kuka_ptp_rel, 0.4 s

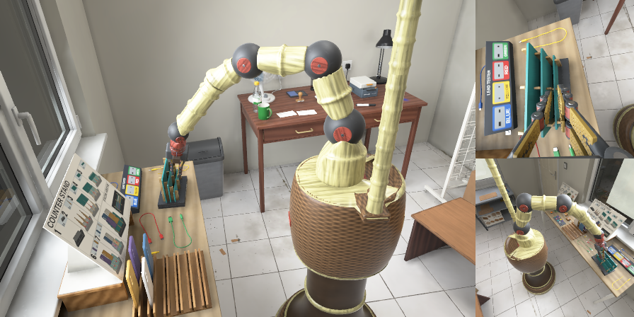R joints 18 22 60 58 -42 26 -75, 683 -300 49, 23 -39 -89, -97 -10 -21, 13. Torso joints 301. Base. Camera 325 1002 871, 5 -86 -51, -100 -3 -6

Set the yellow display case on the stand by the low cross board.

PTP_REL {A1 -3.85, A2 -6.73, A3 -1.31, A4 4.63, A5 0.78, A6 5.27, A7 0.92}
GRIP(24.0)
